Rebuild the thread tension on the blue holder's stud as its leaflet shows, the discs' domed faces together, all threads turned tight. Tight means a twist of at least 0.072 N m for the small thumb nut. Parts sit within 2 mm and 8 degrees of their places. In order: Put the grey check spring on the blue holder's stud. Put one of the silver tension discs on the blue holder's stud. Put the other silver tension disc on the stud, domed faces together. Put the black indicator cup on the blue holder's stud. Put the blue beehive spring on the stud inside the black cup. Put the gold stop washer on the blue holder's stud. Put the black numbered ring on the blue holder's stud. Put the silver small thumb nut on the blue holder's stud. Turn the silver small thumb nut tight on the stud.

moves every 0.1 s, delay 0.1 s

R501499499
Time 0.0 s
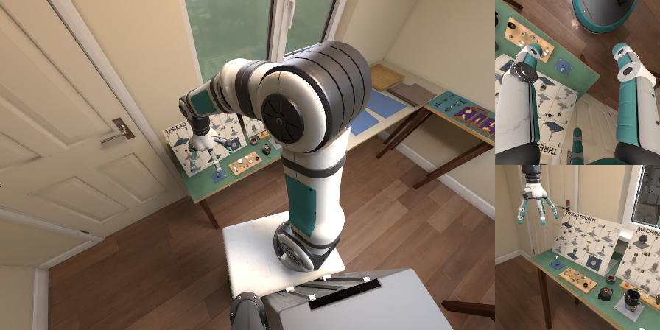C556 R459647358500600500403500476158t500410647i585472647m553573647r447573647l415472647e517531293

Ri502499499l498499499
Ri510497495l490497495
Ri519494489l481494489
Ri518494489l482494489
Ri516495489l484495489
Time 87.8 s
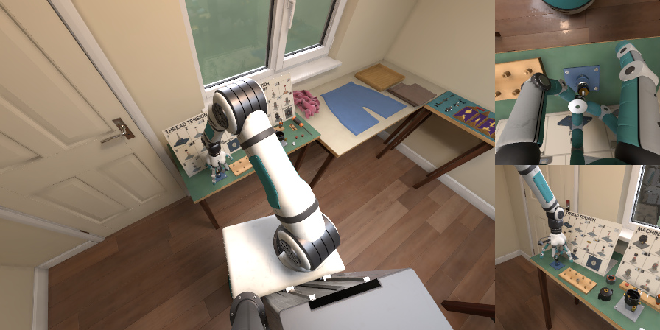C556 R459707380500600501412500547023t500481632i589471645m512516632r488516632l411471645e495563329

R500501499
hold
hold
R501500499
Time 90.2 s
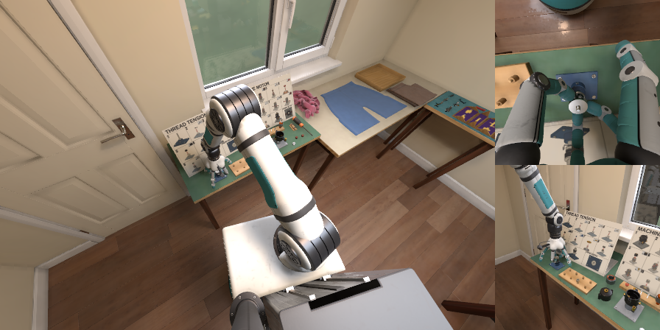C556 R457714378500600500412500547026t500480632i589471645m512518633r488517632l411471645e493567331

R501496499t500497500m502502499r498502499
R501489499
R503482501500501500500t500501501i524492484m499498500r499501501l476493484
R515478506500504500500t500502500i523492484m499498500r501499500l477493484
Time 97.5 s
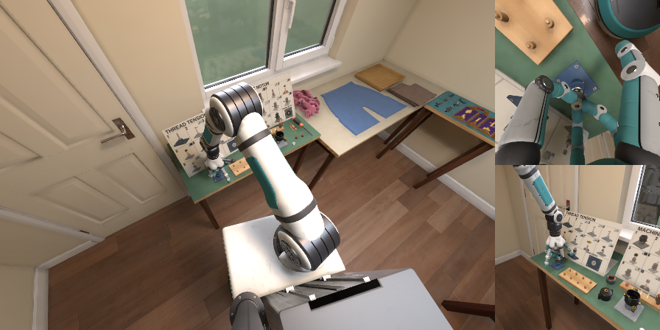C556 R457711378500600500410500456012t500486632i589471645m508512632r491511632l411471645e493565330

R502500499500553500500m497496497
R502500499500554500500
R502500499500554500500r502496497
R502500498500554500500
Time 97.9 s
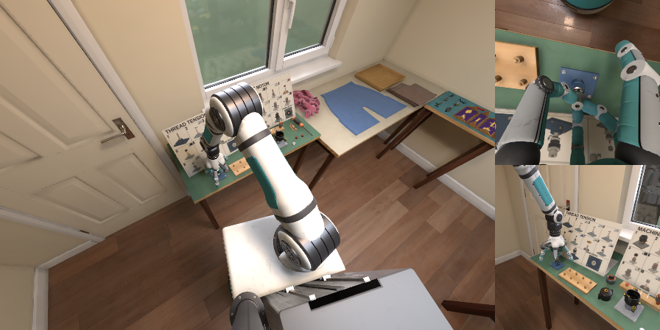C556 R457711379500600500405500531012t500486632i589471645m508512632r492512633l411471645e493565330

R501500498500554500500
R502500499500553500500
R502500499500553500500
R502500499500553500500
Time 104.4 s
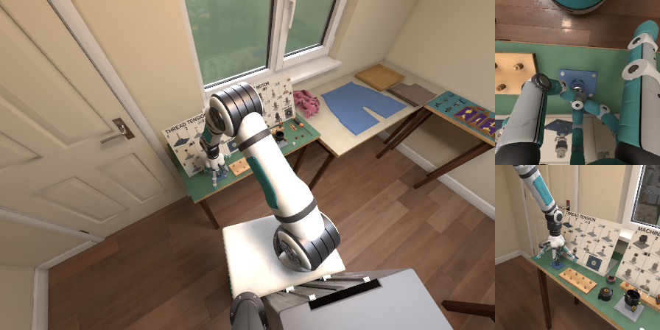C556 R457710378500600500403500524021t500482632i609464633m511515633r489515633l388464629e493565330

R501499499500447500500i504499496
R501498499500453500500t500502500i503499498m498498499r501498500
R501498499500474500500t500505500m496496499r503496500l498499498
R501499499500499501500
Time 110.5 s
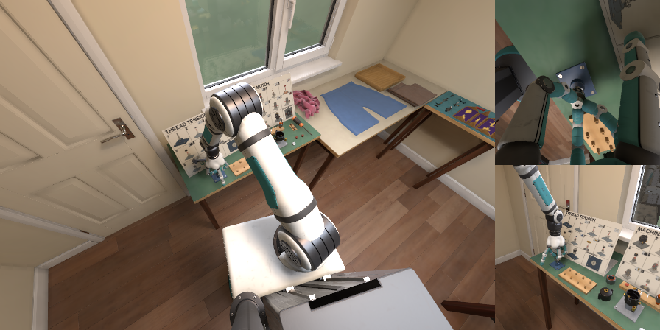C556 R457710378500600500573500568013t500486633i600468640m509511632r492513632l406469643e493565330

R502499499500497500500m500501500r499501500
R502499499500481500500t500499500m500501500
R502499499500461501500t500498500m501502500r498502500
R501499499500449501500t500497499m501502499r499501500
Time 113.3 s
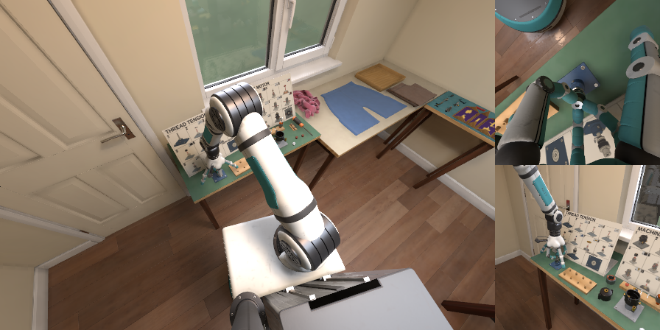C556 R457711378500600500460500592013t500487632i604466637m509511632r492513632l396466637e493565330

R502499499500554500500i494502504l506502504
R502498499500553500500i493502504m495497497
R502498499500553500500i493502504l505502503
R502499499500553500500i493502504
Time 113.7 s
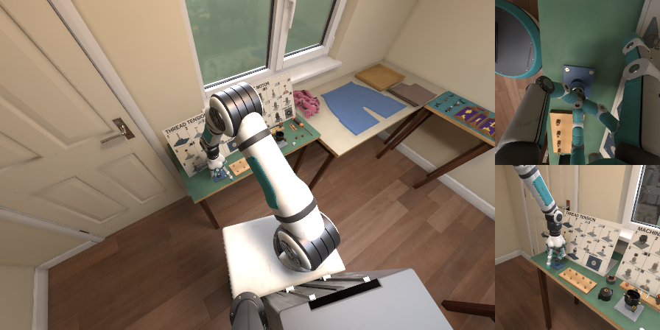C556 R457711378500600500537500593013t500486632i596469641m509511633r492513632l402468641e493565330

R502499499500539500500
R502499498500518500500t500505497i496502502l503501502
hold
hold
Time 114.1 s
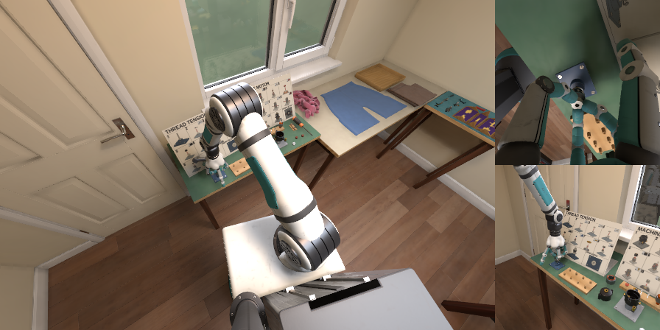C556 R457711378500600500574500567012t500486632i590471645m509511632r492512632l406470643e493565330

Rt500503498m497498498r501496498l501500500
Rt500501499i501499500m499499499r500499499l499500499
R502499498500498500500t500499500m500501500r500501500
R502499498500494500500m500501500
R502499499500476500500t500499500m500501500r499501500
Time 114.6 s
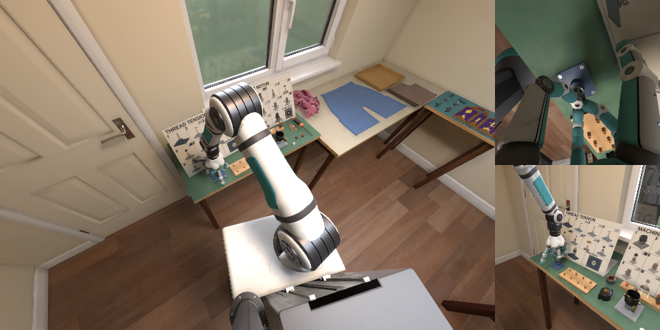C556 R457711378500600500574500567014t500486633i590471645m509512633r492513633l407470643e493565330

R502499499500458501500
R502499499500449501500t500497499m501502499r498502499
R501499499500447500500m502502499r499502500
R501499499500446500500m502502499r499501500
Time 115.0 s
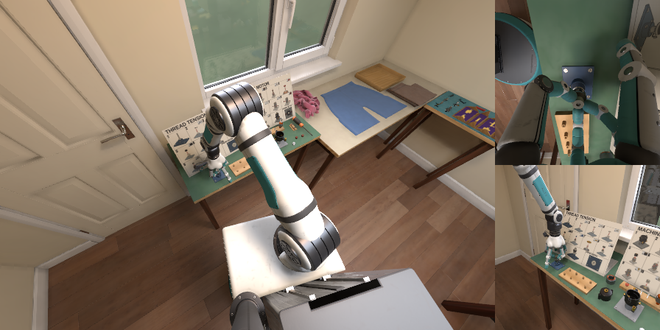C556 R457711378500600500531500595017t500484633i590470645m510514633r491514633l406470643e493565330

R500499500500446500500
R501499500500447500500i511497494l491497494
R501499499500447500500i516495490r499500500l487495491
R501499499500447500500i516495489m499500500l486495490
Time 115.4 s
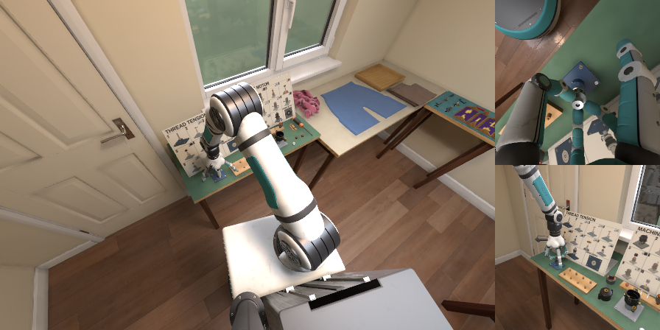C556 R457711378500600500454500589021t500482632i592470644m512515632r490515632l405470642e493565330

R501498500500447500500i512496490l490496492
R501499500500447500500i508497493l493498494
R501499499500446500500i506498495
R501499499500446500500l497499497
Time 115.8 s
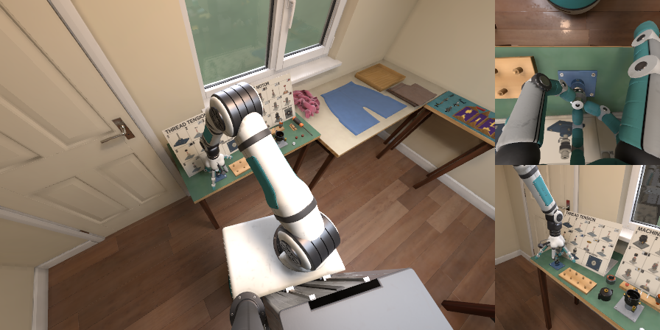C556 R457711378500600500404500530021t500482632i609464632m511516632r489515632l390464632e493565330

R501499499500447500500
R501499499500457500500t500502500m499498500r502498500
R501499499500478500500t500504500m498496500r503496500
R501498500500505500500
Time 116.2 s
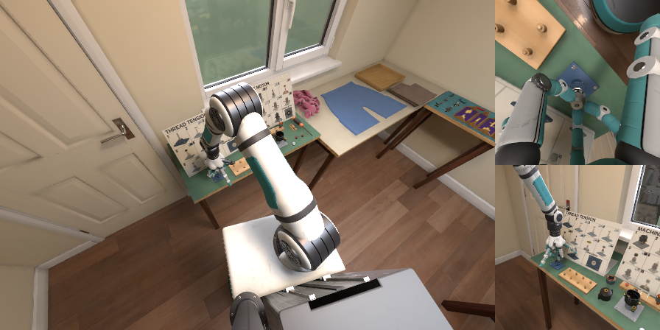C556 R457711378501600500410500457020t500482632i613463629m511515632r489515632l388464629e493565330

R501499500500532501500t500504500m498496500r503496500
R501499499500548501500t500499500m497496500r499500499
R502499499500553500500t500501500m499500500r500498499
R502499499500553499500t500503498i499501501m499499498r501496497l501500502
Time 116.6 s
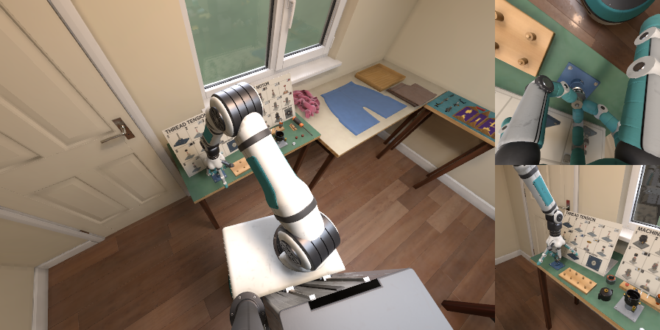C556 R457711378500600500400500491014t500485633i613463629m509511633r492513634l387463629e493565330

R501499500500553500500t500505497i496502504m498498497r503495497l504501503
R501499500500554500500t500505496i493502506m497497496r503494496l506502505
R502499500500554500500r503494496l506502505
R502499499500553500500i494502505m496497497l506502505
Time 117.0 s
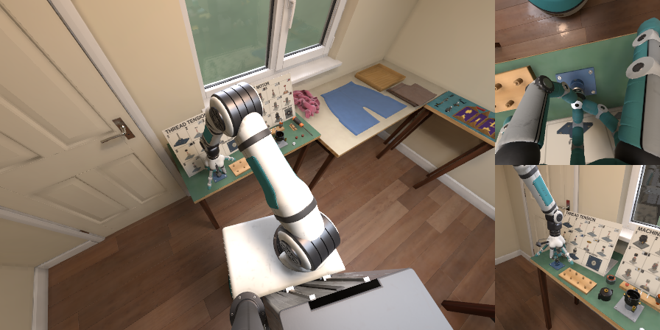C556 R457711378500600500424500565013t500486632i610465632m509511632r492513633l391464632e493565330

R502499499500553500500i494502505l506502505
R502499499500553500500i494502505l506502504
R502499499500553500500l506502504
R502499499500553500500m496497498l506502504
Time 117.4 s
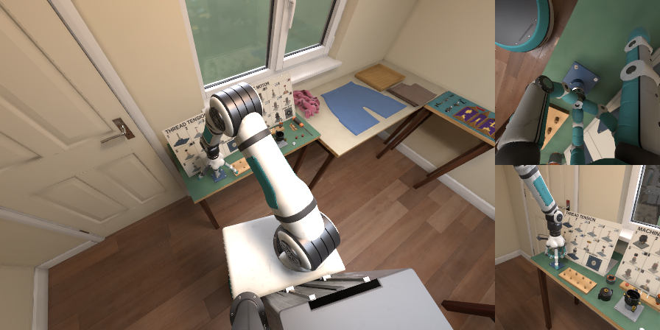C556 R457711378500600500492500600012t500486632i602467638m509511632r492512633l398467637e493566330

R502499499500553500500l507502504
R502499498500552500500t500504498m497498498r502496497
R502499498500535500500t500502499m499499499r501498499l500500499
Rt500500499m500500499r499500500l496499497
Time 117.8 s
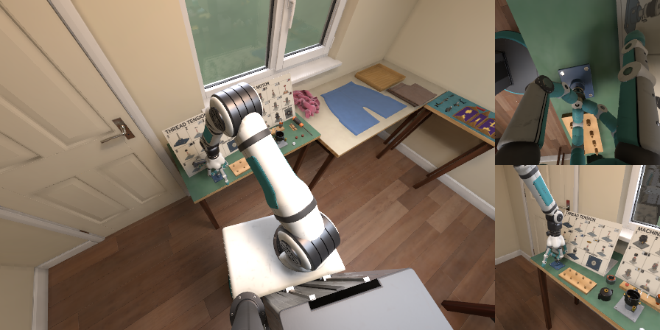C556 R457711378500600500564500577012t500486632i600468640m509511632r492512632l405469642e493566330

Rt500499500m500501500r499500500
R502499499500497500500m500501500r499501500
R502499499500481500500t500499500m500501500
R501499499500461500500t500498499m501502499r498502499
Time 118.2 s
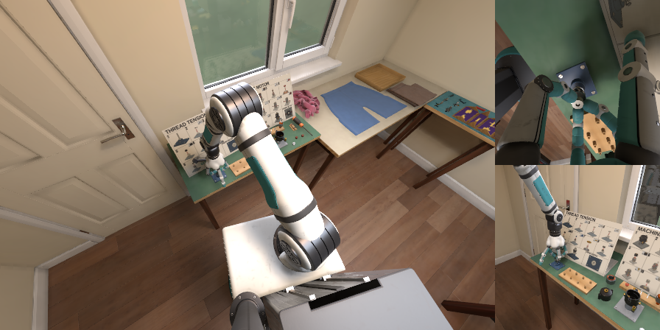C556 R457711378500600500572500569015t500485632i600468640m511512633r492513633l402468639e493565330

R501499499500450501500t500498499m501502499r499502500
R501499499500447501500
R501499500500447500500
R501499500501446500500
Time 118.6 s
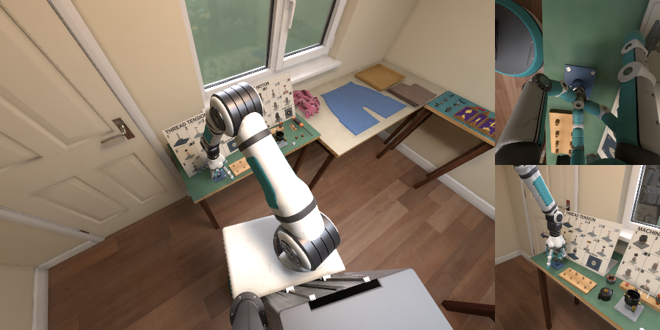C556 R457711378500600499515501599019t500483631i600468640m511514632r491515632l402468639e493565330

R501499499500446500500t500500501i506498495m500500501r499500500l493498496
R501498499500447500500t500499501i509497492l492497495
R501499500500447500500i510497492m499501501l493498495
R501499499500447500500i508497493r499500500l493498495
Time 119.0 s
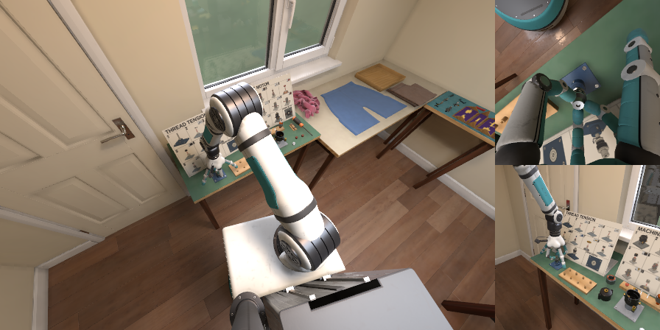C556 R457711378500600500440500580020t500482632i604466637m512514632r490515633l396466636e493565330

R501499499500447500500i505498496l493498495
R501499499500447500500
R501499500500447500500i503499497l498499498
R501499499500447500500i502500498
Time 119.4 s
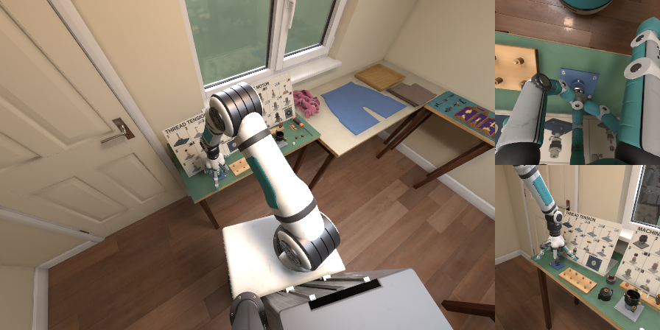C556 R457711378500600500401500514021t500482632i611464631m511515633r489515633l388464630e493565330

R501499499500454500500t500502500m499498500r501498500
R501499499500474500500t500505500m497496500r503496500
R501499500500499500500i502499498m497496500r503496500l497499497
R501499500500526500500t500505500m497496500r503496500
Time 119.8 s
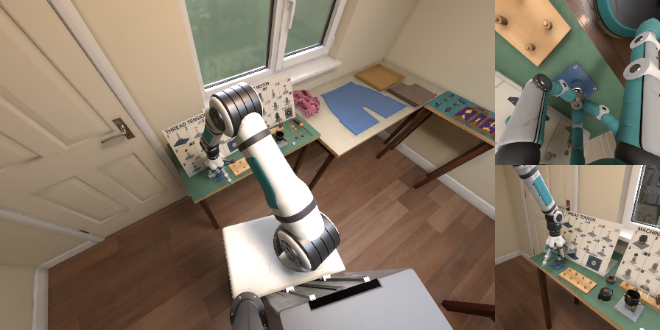C556 R457711378500600500411500454017t500484632i610464632m510514633r490514633l390464632e493565330

R501499499500545500500t500500499m500499499r501499499
R501499499500553500500t500502498m498498498r501497498l498499498
R501499499500554500500t500504496i499501501m497497496r502496496l501500500
R502499499500554500500t500506496i495502505m496496496r503495495l504502504
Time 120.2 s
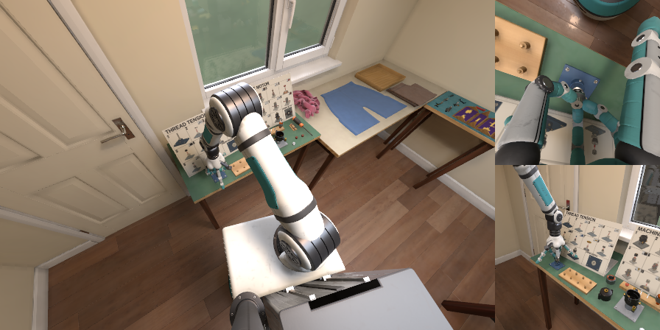C556 R457711378501600500400501507014t500485633i611464631m509512633r492513633l390464632e493566330

R502499499501553501500i493502506r503495496l506502505
R502499499501553500500i493502506l505502504
R502498499500553500500i494502505r502494497l505501504
R502498499500553500500l504501503
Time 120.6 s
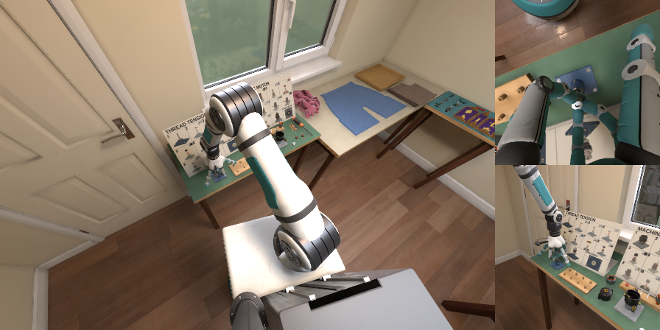C556 R457711378500600500435500576012t500487632i605466636m509512632r492513633l396466637e493565330

R502498499500553501500i497501502
R502499499500553501500
R502499499500553500500
R502499499500554500500
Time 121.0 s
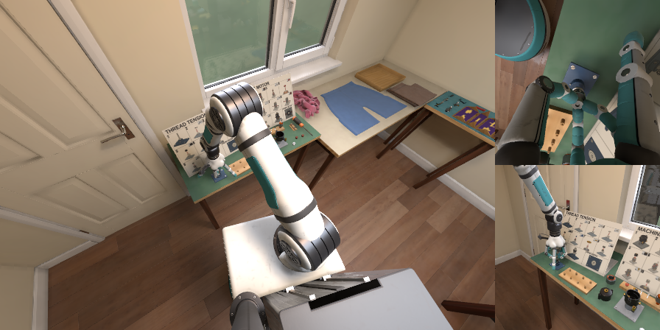C556 R457711378500600500507500600012t500487632i599468641m509512633r492512633l400467640e493565330

R502499499500553500500
R502498499500539500500
R502499499500519500500
hold
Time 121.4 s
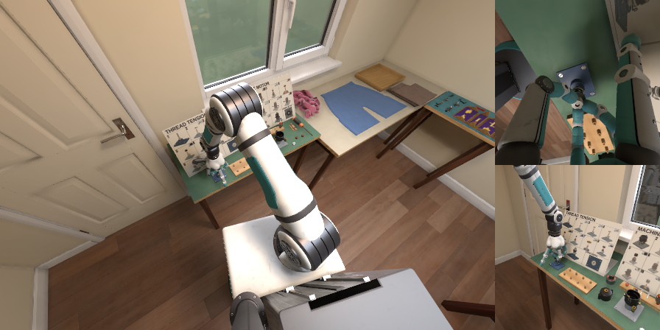C556 R457711378500600500571500571012t500486632i597469642m509511633r492512633l400467640e493566330

hold
R502498498
R502498498500498500500t500502499i501500499m498498499r501498499
Rt500499500i501500500m499500500r500499500
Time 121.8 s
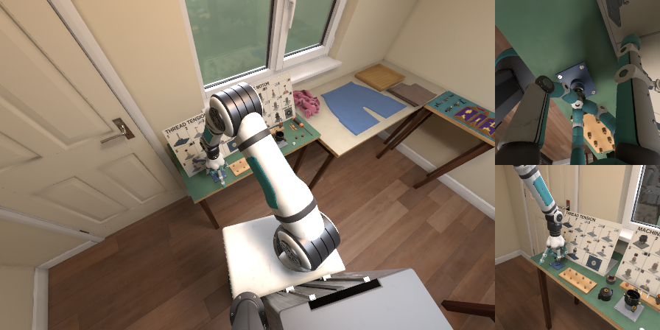C556 R457711378500600500574500567012t500486632i597469642m509511633r492512633l400467640e493565330

R502499499500498500500i501500500m500501500r500501500
R502499499500494500500m500501499r499501499
R501499499500477500500t500499499m501501499
R501499499500458501500i501499499m501501500r498502500l499500499
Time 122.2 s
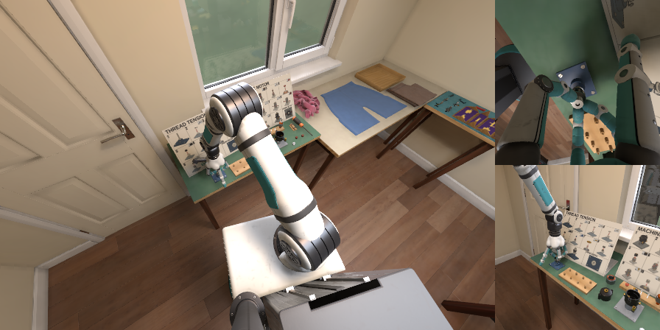C556 R457711378500600500568500573015t500484633i596469643m510513633r492513633l400467640e493565330

R501499499500448501500t500497499m502502499r498502500
R501499499500447500500t500498500
R501499499500447500500i503499498m501501500r499501500
R501499500500447500500i507498495l495498496
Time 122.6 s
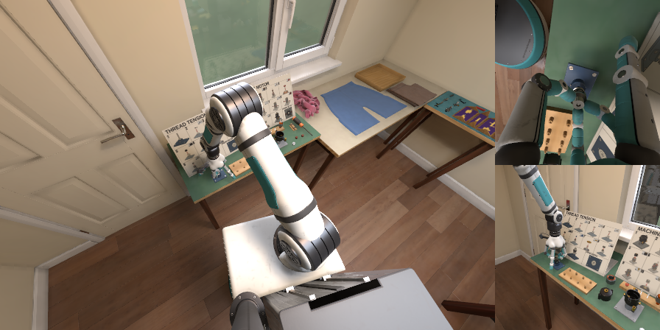C556 R457711378500600500501500600020t500482632i594469643m511515632r490515633l402468642e493565330

R501499500500447500500i512496492l493498495
R501499499500446500500i510497493l487496489
R501499499500446500500i513496489
R501498499500447500500t500500501i509497493l492497493
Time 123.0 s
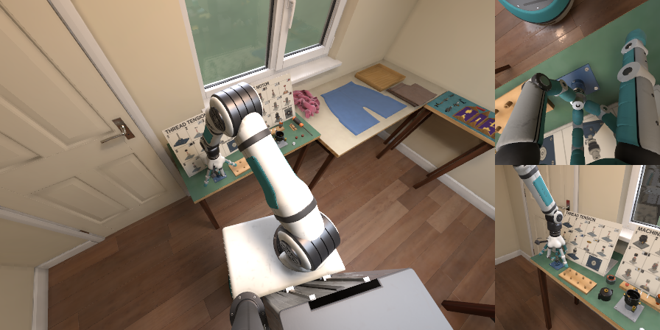C556 R457711378500600500429500570021t500482632i603466638m511515633r490515633l397467638e493566330

R501499500500447500500i507498494l495498496
R501499499500447500500i507498494r499500500
R501499499500447500500i504499496
R501499499500447500500l496499496
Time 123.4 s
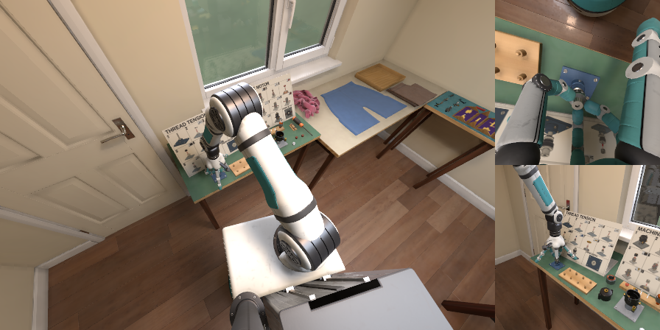C556 R457711378500600500400500500021t500482633i611464631m511515633r489515633l392465634e493566330

R501499500500457500500t500503500m498498500r502497500l496499496
R501499500500478500500t500505500m497496500r503496500l496499496
R501499499500505500500t500505500m497496500r503496500
R501499499500531500500m497496500r503496500
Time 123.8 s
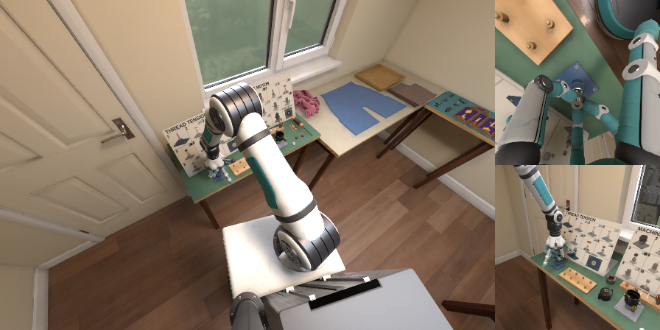C556 R457711378500600500411500454015t500485633i609465633m510513633r491513633l391465633e493566330

R501499499500548500500t500501499m499500499r501499499
R501499499500553500500t500503497i503499497m498499498r502497497l497499497
R502499499500554500500t500506495i500499500m497497496r502496495l501500500
R502499499501554500500i496501503m496496496r503494495l504501503
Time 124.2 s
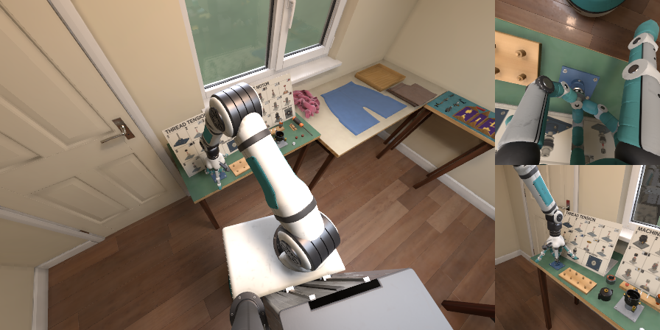C556 R457711378500600499402501520014t500486633i609465633m509512633r491513633l391465633e493566330

R501499499501553500500i494502504l505502504
R501498500500553500500i494502505l504501503
R502498500500553501500i494502504l502501501
R502498499500553501500i494502504
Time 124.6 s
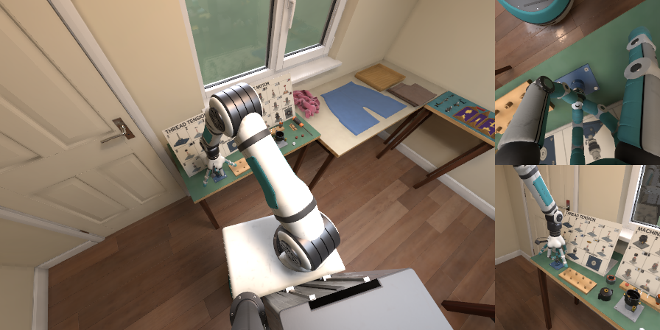C556 R457711378500600500445501584012t500487632i603466637m509511632r492512632l400467640e493566330

R502498499500553500500r503495497l499500499
R502499499500553500500i494502504
R502499499500553500500i494502503l497499498
R502498499500553500500
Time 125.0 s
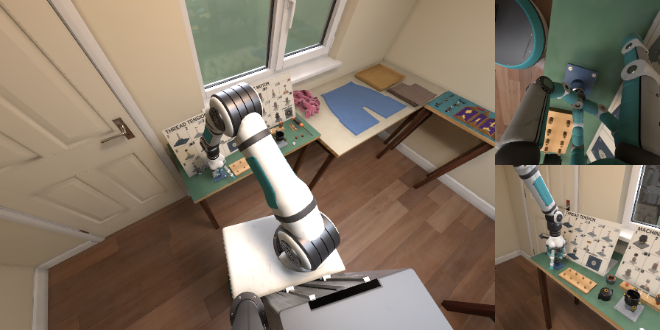C556 R457711378500600500520500598013t500487632i596469642m509511632r492513633l404469643e493566330

R502498499500552500500t500504497i498501501m496497497r502495497
R502499499500535500500t500502499i502499499m498499499r501498499l499500499
R502499499500514500500t500500499i503499499m500501500r500501500l501500500
Rt500500499r499501500
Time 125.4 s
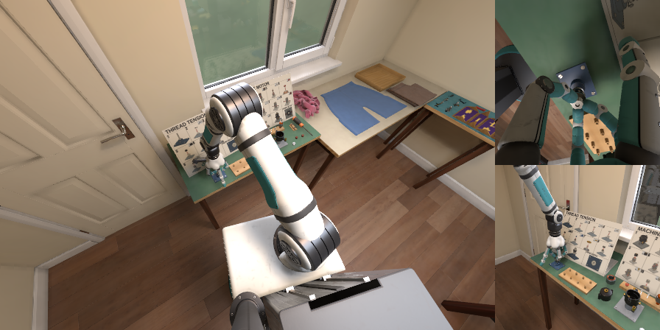C556 R457711378500600500573500569013t500486633i594469643m510511633r492512633l404469643e493566330

R502498499500497500500t500499500m500501500r499501500
R501499499500480500500t500499500m500501500r499501500
R501499499500461501500t500497500i502499499m501502500r498502500l493498496
R501499499500450501500t500497499m502503499
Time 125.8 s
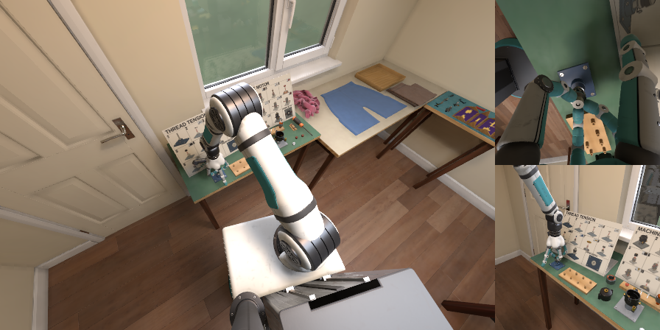C556 R457711378500600500558500581017t500484633i596469642m510513633r491514633l409470645e493566330

R501499500500447500500m502502499
R501499500500447500500i505499497m501501500l493498495
R501499499500447500500i509497493m499500500l494498495
R501499499500447501500i510497492l489496492
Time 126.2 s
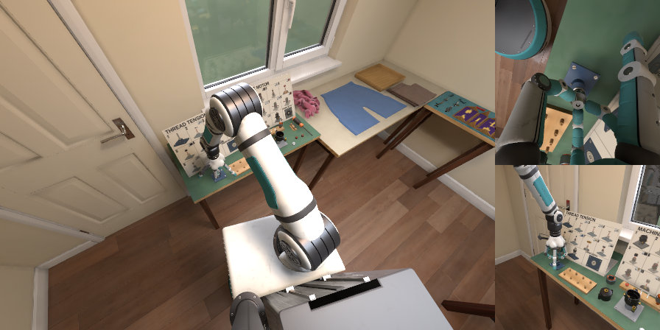C556 R457711378500600500485501599022t500481632i600467640m512515632r490515633l401468641e493566330

R501499499500446501500i509497493
R501498500500447500500i507498494
R501498500500447500500i505499495r499500500l496499497
R501499499500447500500t500500501i503499497l496499497
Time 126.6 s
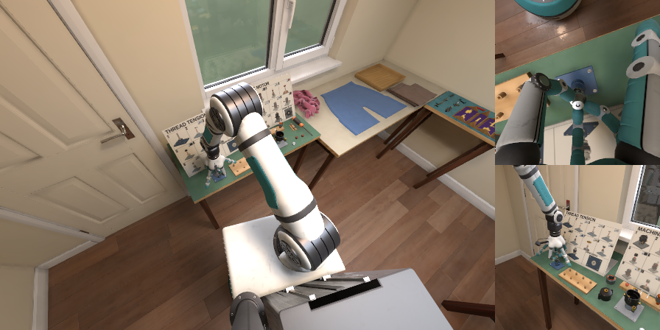C556 R457711378500600500419500559021t500481632i610464632m511515632r490515633l393465635e493566330

R501499499500447500500l496499497
R501499499500447500500l496499496
R501499499500447501500l496499496
R501499499500453501500t500503500m499498501r502498500l497499497
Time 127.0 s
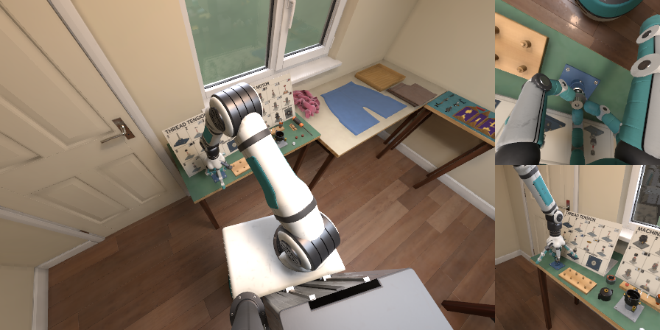C556 R457711378500600500401500484021t500481633i612463629m511515632r489515633l390465632e493566330

R501499500501474500500t500505500m497496501r503495500
R501499500501499500500t500505499m497496500
R501499499500526500500t500505499m497495499r503495499
R501499499500546500500t500500499m498497499r500500499
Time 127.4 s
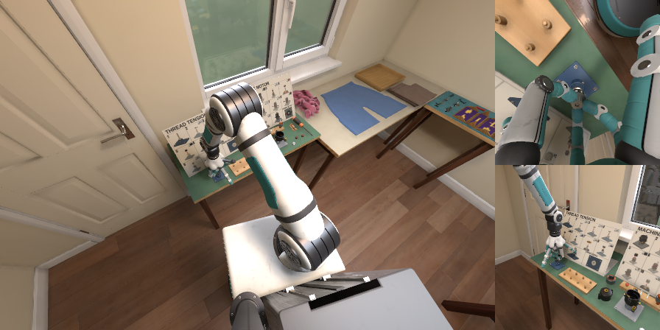C556 R457711378500600500408500460014t500485633i612463629m509512633r491512634l388464630e493566330

R501499499500553500500t500502498i499500501m498498498r502497497
R502499499500553500500t500504496i496502504m497497496r503495496l505501504
R502499500500553500500t500506496i494502505m496497496r504494496l506502505
R502499500500554500500i494502505l506502505
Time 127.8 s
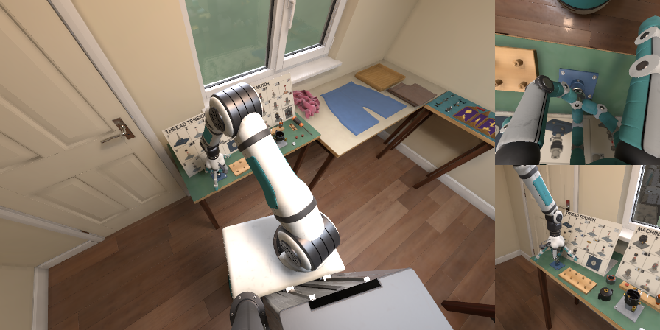C556 R457711378500600500406500535013t500486632i611464631m509511633r492513633l390464631e493566330

R502498499500554500500i494502505r503494496l506502505
R502498499500553500500i494502505l506502505
R502499499500553500500i494502504l506502504
R502499499500553501500i494502504l506502504
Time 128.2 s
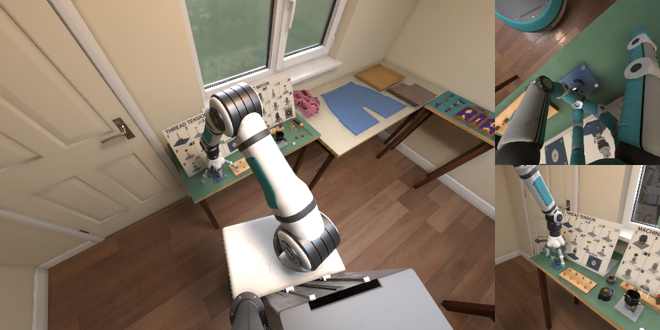C556 R457711378500600500459500591012t500486632i603466637m509511633r492512633l397467637e493566330

R502498499500553501500i494502504l507502504
R502498499500553500500i493502504l507502504
R502499499500553500500i493502504m495496496r502494496l507502504
R502499499500553500500l507502504
